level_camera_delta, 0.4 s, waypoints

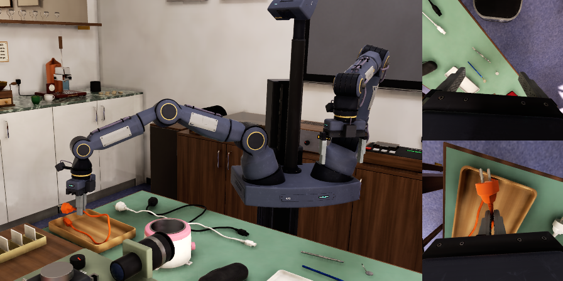R -434 595 1393, -5 100 -3, 27 4 96, 5. L 398 358 1261, 0 100 0, 99 0 16, 110. Camera 657, 0 24 97, 100 -2 0

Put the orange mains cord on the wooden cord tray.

R514539497504484495495 L500500500500500500500
